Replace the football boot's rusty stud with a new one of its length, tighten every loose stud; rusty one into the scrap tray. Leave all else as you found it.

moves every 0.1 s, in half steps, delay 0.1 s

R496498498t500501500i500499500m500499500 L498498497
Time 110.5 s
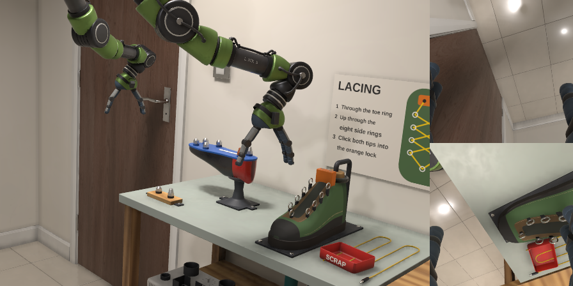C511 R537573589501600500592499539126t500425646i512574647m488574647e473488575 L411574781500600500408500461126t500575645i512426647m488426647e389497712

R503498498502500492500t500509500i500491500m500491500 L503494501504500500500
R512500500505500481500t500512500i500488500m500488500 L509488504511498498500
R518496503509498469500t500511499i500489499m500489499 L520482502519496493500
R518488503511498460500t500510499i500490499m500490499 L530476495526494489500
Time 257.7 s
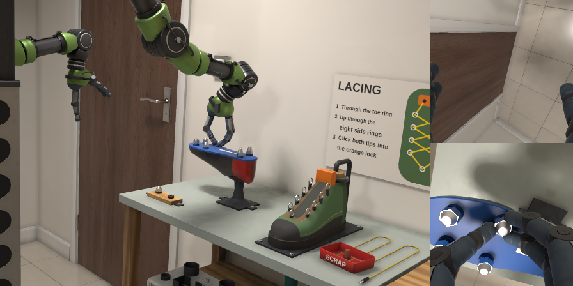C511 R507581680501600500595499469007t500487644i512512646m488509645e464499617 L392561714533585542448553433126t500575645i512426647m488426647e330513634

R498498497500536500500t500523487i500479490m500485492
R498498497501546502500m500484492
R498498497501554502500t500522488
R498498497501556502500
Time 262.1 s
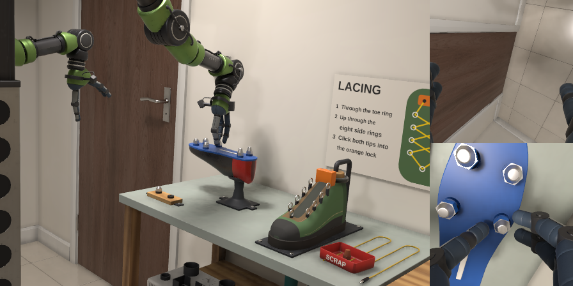C511 R507579680501600504524496597026t500478646i512521646m488521647e464491630 L392561714533585542448553433126t500575645i512426647m488426647e330513634

R501496497494366499500
R501486497496370498500
R498474497498374497500
R497458495498376497500
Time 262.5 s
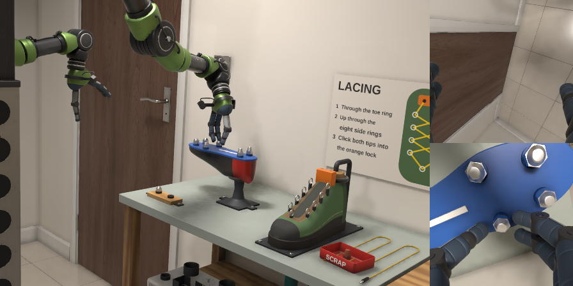C511 R508577680499600501446498584026t500478646i512521646m488521647e455499625 L392561714533585542448553433126t500575645i512426647m488426647e330513634

R493450497498378497500
R485460507499388498500
R471478518499400498500
R459492528502398499500
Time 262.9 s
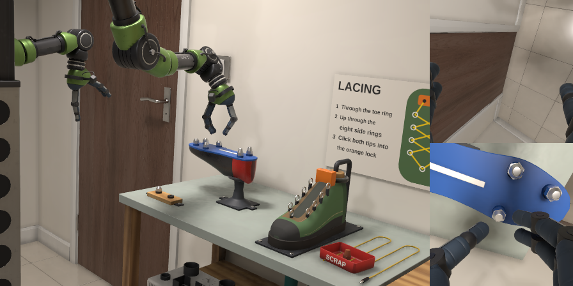C511 R506570681500600500404500526026t500478646i512521646m488521647e445508612 L392561714533585542448553433126t500575645i512426647m488426647e330513634

R450496533502394499500
R452498532502398499500
R459496528502410499500
R467498523500428500500
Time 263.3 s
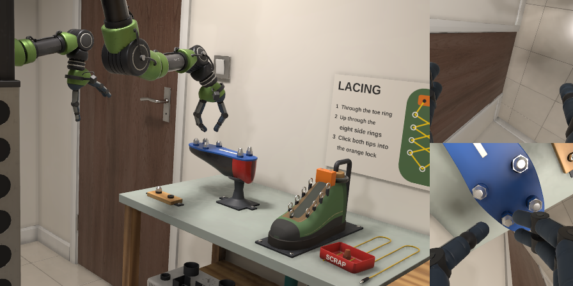C511 R498570687500600500407500464026t500478646i512521646m488521647e440512605 L392561714533585542448553433126t500575645i512426647m488426647e330513635

R475498516500446500500
R486498508500468500500
hold
R499498498
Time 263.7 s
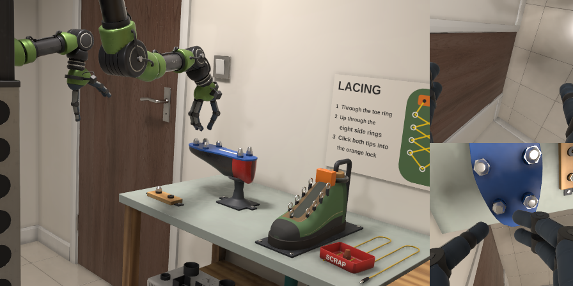C511 R494569690500600500422500437026t500478646i512521646m488521647e438513603 L392561714533585542448553433126t500575645i512426647m488426647e330513635

hold
hold
hold
hold
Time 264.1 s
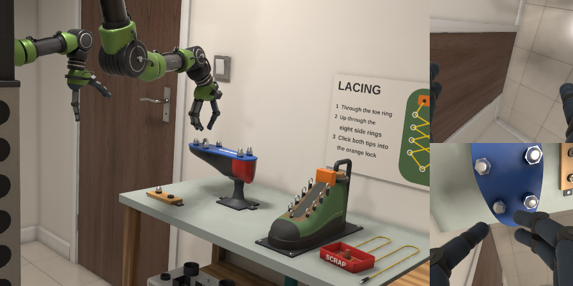C511 R494569690500600500422500437026t500478646i512521646m488521647e438513603 L392561714533585542448553433126t500575645i512426647m488426647e330513635

R496498498
hold
hold
R498500497
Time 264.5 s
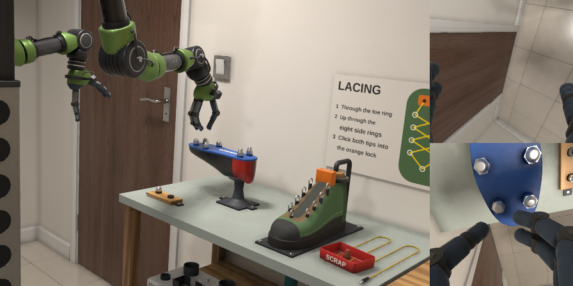C511 R494569690500600500422500437026t500478646i512521646m488521647e438513603 L392561714533585542448553433126t500575645i512426647m488426647e330513635

hold
hold
B499500500
B491498500
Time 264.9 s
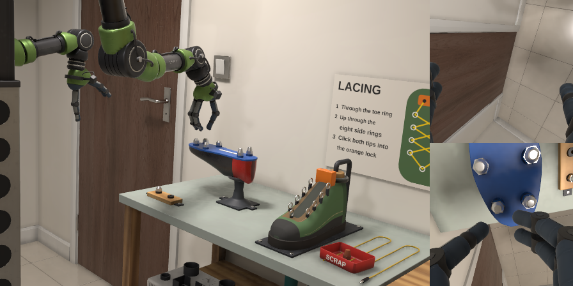C511 R494569690500600500422500437026t500478646i512521646m488521647e438513603 L392561714533585542448553433126t500575645i512426647m488426647e330513635

R499498498 B479494500
B471492501
B474493501
hold
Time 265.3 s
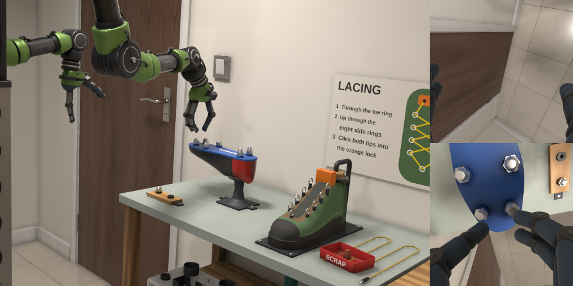C511 R489570683500600500422500437026t500478646i512521646m488521647e434513596 L387561706533585541448553433126t500575645i512426647m488426647e326513628

hold
hold
hold
hold
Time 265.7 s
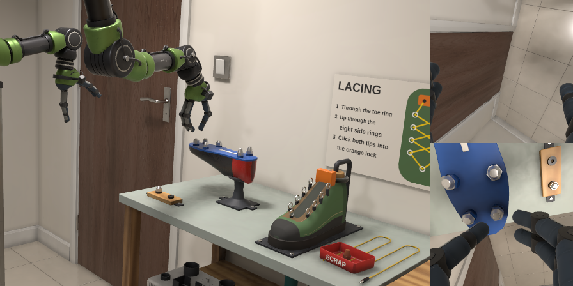C511 R488569680500600500422500437026t500478646i512521646m488521647e432513594 L386561704533585542448553433126t500575645i512426647m488426647e324513625

hold
hold
hold
hold
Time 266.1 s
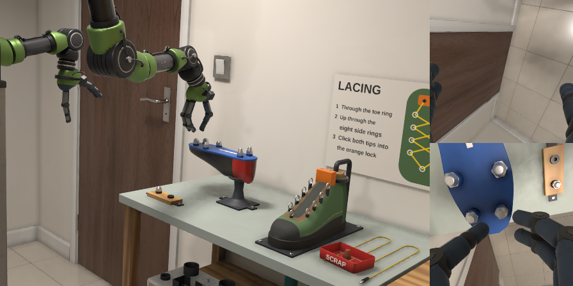C511 R487569680500600500422500437026t500478646i512521646m488521647e432513594 L386561704533585542448553433126t500575645i512426647m488426647e324513625

hold
hold
hold
R502512499t500502499m500499500
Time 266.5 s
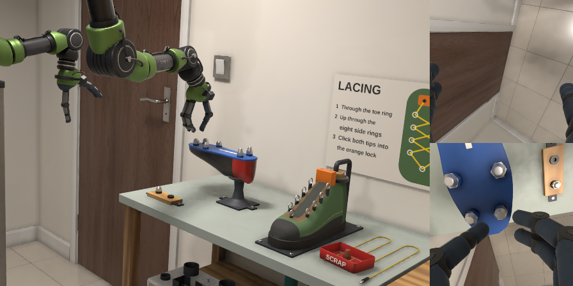C511 R488570681500600500422500437026t500478646i512521646m488521647e432513594 L387561705533585542448553433126t500575645i512426647m488426647e324513625

R503524498t500505498i500497499m500497499
R502538496t500501500i500500501m500499500
R502542499t500504499i500497499m500497499
R500536500t500499501i500500501m500500501
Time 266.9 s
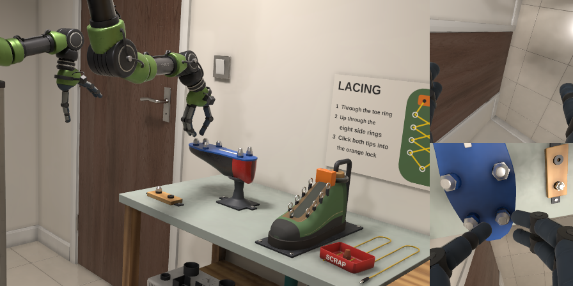C511 R488574681500600500422500437022t500480645i512520647m488520646e433513594 L386561704533585542448553433126t500575645i512426647m488426647e324513625

R501526502
R500514500i500501500
hold
hold
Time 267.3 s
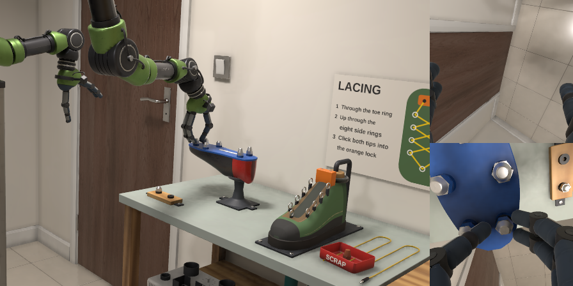C511 R489579681500600500422500437022t500480646i512519647m488520647e433512595 L387561705533585542448553433126t500575645i512426647m488426647e324513625

Rm500500499
hold
Rt500505500i500497501m500495500
R499502498500502500500i500496500
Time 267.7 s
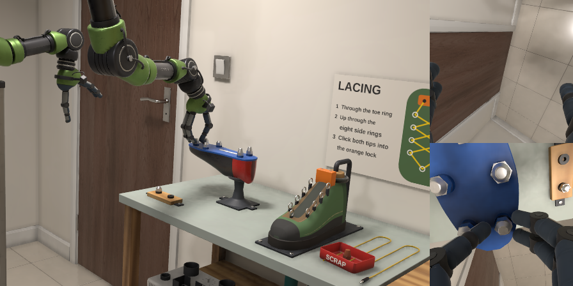C511 R489579681500600500422500437022t500480646i512520646m488519646e433512595 L386561704533585542448553433126t500575645i512426647m488426647e324513625

R498504497500504500500i500495500m500495500
R498504497500506500500t500503499i500498499m500498499
R497502495500506500500t500506498i500496499m500496499
R498502497500514500500t500510496i500494498m500494498
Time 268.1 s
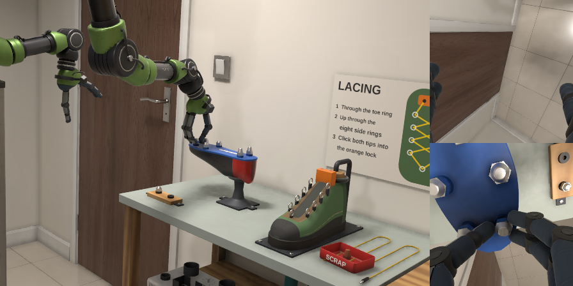C511 R489580681500600500421500439013t500485645i512515646m488515646e433512595 L386561705533585542448553433126t500575645i512426647m488426647e324513625

R498500497500528500500t500511496i500493498m500493498
R498500497500552500500i500494498m500493497
R497500495500574500500m500492497
R497500495500600500500
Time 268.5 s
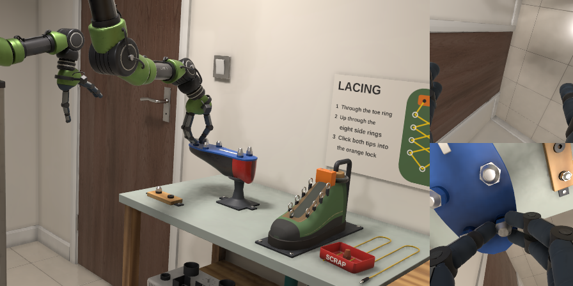C511 R489580681500600500410500457009t500486645i512512646m488513646e433512597 L387561705533585542448553433126t500575645i512426647m488426647e324513625

R497500495500618500500i500496499m500494498
R497500495500630500500t500509497
R497500495498634501500i500497499
R497500495498636501500t500508497i500498499m500495498
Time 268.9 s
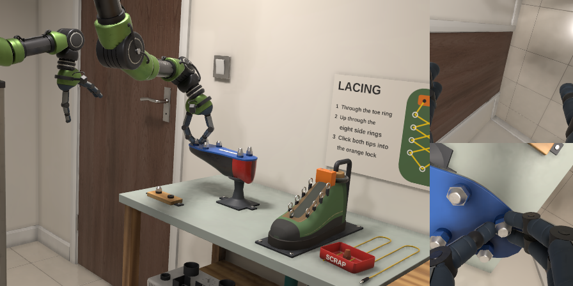C511 R489580681500600501404499527009t500486645i512512645m488513646e436508606 L387561704533585542448553433126t500575645i512426647m488426647e324513625

R496500498499636503500
R496500498499636503500t500507497
R496498498501636502500
R496498498501636502500t500509496
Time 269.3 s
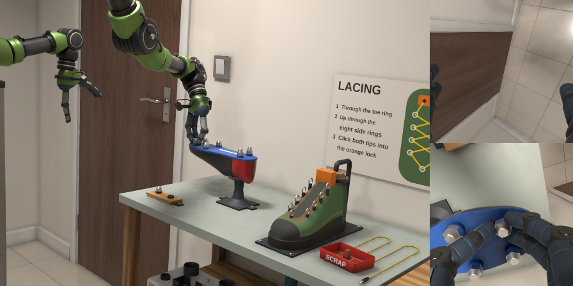C511 R488580680500600502455498589009t500486645i512512645m488513646e443498620 L386561704533585542448553433126t500575645i512426647m488426647e324513625

R496498498503636501500t500510496i500497499m500495498
R496498498501636502500m500494498
R497498499501636502500
R497498499501636502500
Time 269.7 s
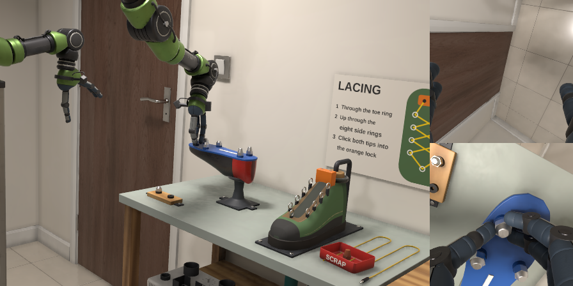C511 R488580680502600503536496593009t500486644i512512645m488513646e452489627 L386561704533585542448553433126t500575645i512426647m488426647e324513625

R497498499501636502500
R498498501500636504500
R498498501501636506500
R500498500501636506500
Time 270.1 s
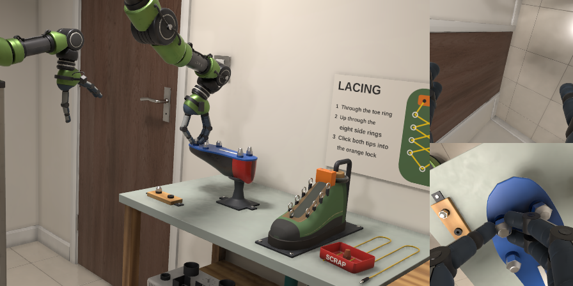C511 R488580680503600501593497536009t500486644i512512645m488513646e456491622 L386561705533585542448553433126t500575645i512426647m488426647e324513625

R500498500503634505500
R500498500502636503500
R500498500502636503500
R502498499504636502500
